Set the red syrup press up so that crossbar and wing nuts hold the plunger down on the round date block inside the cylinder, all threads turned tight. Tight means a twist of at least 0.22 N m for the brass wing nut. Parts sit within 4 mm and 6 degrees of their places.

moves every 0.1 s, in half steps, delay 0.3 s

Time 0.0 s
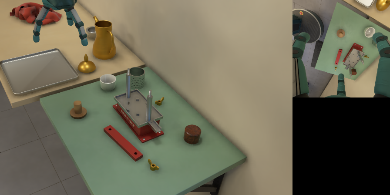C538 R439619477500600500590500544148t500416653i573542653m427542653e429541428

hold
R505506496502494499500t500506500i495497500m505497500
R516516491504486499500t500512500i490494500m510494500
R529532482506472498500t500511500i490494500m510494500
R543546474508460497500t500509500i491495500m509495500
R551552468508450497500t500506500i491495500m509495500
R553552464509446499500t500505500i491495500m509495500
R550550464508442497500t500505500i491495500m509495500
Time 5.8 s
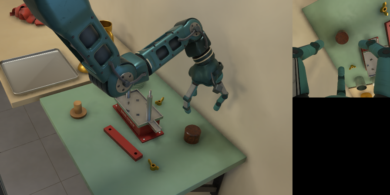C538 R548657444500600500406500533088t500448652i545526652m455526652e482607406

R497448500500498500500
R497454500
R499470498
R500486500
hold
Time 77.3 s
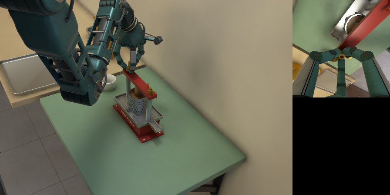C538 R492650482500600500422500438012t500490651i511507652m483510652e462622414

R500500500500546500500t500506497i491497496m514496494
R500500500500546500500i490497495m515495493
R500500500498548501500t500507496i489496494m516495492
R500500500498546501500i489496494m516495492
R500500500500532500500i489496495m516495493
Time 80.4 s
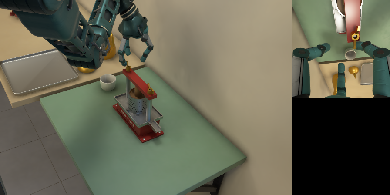C538 R495649494499600499401499511061t500463653i535520653m467519652e465608434

R493502460i501501501
R481502464i505503502
R470502475i507504503
R462502488i509505503
R459502505i511506503
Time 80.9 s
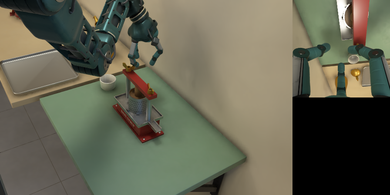C538 R501648488499600500401499511051t500463653i522513650m467519652e467612429

R461502521i512507502
R472502536500500500500i510506502
R486502542
R507500540
R524500532i498499500
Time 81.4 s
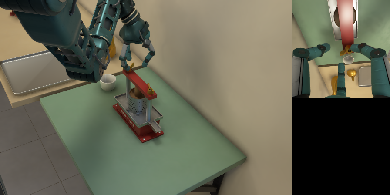C538 R494648486499600500401499510057t500463653i531518652m467519652e463614428

R536500519i496498499
R542500504i493496499
R539500486i492495498
R537502466i492495498
R520502456i495497499
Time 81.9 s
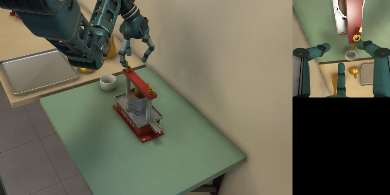C538 R495649494499600500401499510064t500463653i540523654m467519652e464608434

R506500454
R487502458
R470504470
R459504488i504502501
R458502503i505503502
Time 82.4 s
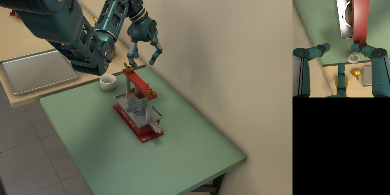C538 R501648488499600500401499511055t500463653i528516651m467519652e467611430

R464500519i506503502
R474502532i506503501
R489500540
R505500541
R522500533
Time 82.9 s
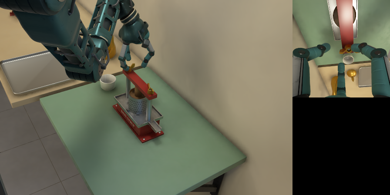C538 R493649486500600500401500510058t500463653i531518653m467519652e463614427

R535500521i496498500
R542500504i494497500
R541500488i493496499
R535500470i492495499
R519500459i495497499
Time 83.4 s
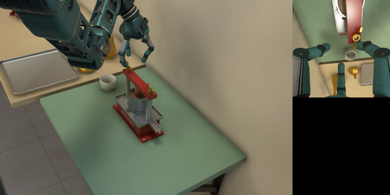C538 R495649494499600499401499510063t500463653i538522653m467519652e464608434

R504502455
R488504457
R470504470
R461504484i505503501
R458502501i506503501
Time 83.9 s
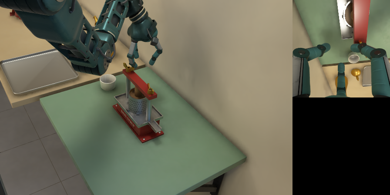C538 R501649489499600500401499511055t500463653i528516652m467519652e467611430

R463500517i506504501
R474502532i506503501
R487502539i504502501
R504500539
R520500535
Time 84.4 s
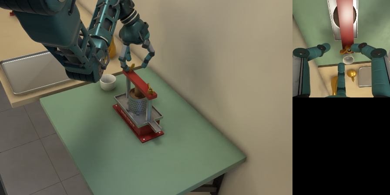C538 R493649486500600500401500510057t500463653i531518652m467519652e463614427

R534500520i496498499
R542500507i494497499
R541500488i493496499
R538500470i492495499
R521500460
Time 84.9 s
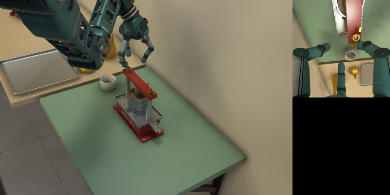C538 R495649494499600499401499510063t500463653i539522653m467519652e464609434

R507500455
R492504459
R480504470
R481504484i505503501
R487502492i506503501
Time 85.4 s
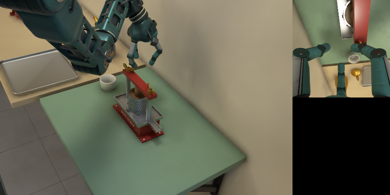C538 R501649489499600500401499511055t500463653i528516652m467519652e467611430

R495502496i507504501
Ri507504501
Ri507504501
Ri507504501
R490500497i507504502
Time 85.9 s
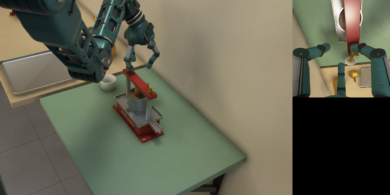C538 R498649485500600500401500510055t500463653i528516652m467519652e465614427

R483500497
R477502499
R477502502
R479500508
R481500511
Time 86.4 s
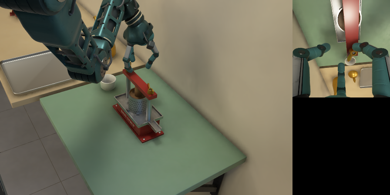C538 R497649485500600500401500510059t500463653i533519653m467519652e465614426

R483500517
R483500520i503502500
R482500523
R482500523
R482500523i499499500
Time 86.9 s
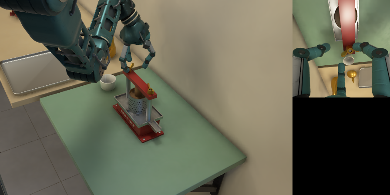C538 R495650486500600499400500510060t500463653i534520653m467519652e463614427

Ri496498500
Ri494497499
Ri493496499
Rt500497500i495497499m498501500
R485498506t500491500i500500499m493504500
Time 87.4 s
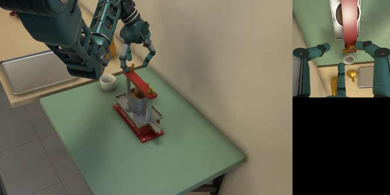C538 R495650487500600498400500508063t500463653i539522653m467519652e463613429

R491494491t500490500i502501499m491505500
R494468485t500492500i503502499
R494434482i505503499
R488412477507496493500i504502500
R481414467513486483500i502501500
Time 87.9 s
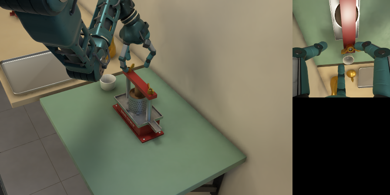C538 R494649486500600499400500508074t500454653i538522652m461523652e463614428

R475434466513484481500
R477456475510488483500
R485478486
hold
R500500500
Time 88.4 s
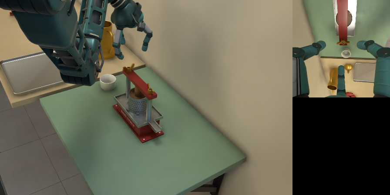C538 R490630480510599508400510501080t500452653i542524652m458524652e460616425

R501500502500498500500
R500500500
hold
hold
hold
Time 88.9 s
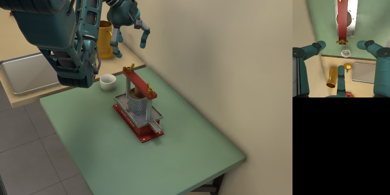C538 R489628479512599510401512499080t500452653i542524652m458524652e458617424

R500500500
hold
hold
hold
hold
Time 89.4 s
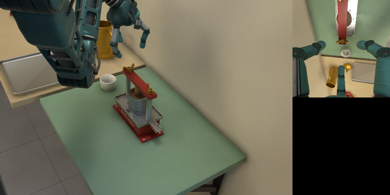C538 R489628479512599510401512499080t500452653i542524652m458524652e458617424

hold
hold
hold
hold
hold
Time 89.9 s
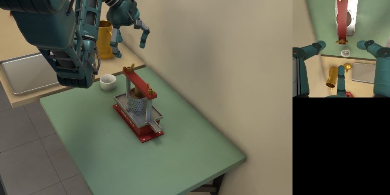C538 R489628479512599510401512499080t500452653i542524652m458524652e458617424

hold
hold
hold
hold
hold
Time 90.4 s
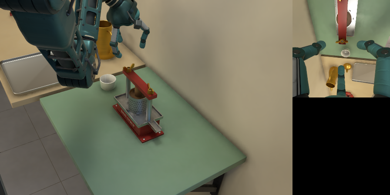C538 R489628479512599510401512499080t500452653i542524652m458524652e458617424

done
